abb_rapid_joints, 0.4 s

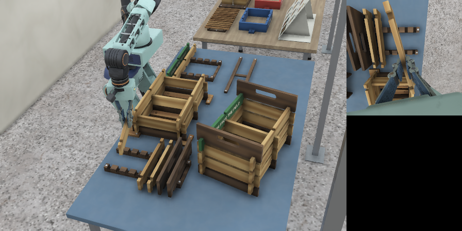R joints 46 55 -47 66 39 73 -15, 250 -589 982, -1 -2 -100, -96 -26 1, 11. Torso joints 373. Base. Camera 912 -1645 1944, -32 73 -61, 93 35 -7
MoveAbsJ [45.5,55.5,-47.4,65.6,38.6,72.8,-14.9], vmax, fine, tool0;
g_MoveTo 11.1;
Set_torso [373.2];
Set_base [0.0,0.0,0.0];

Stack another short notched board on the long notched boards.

MoveAbsJ [42.0,47.6,-45.6,71.7,33.3,72.8,-29.4], vmax, fine, tool0;
g_MoveTo 0.0;
Set_base [0.0,-0.1,0.0];
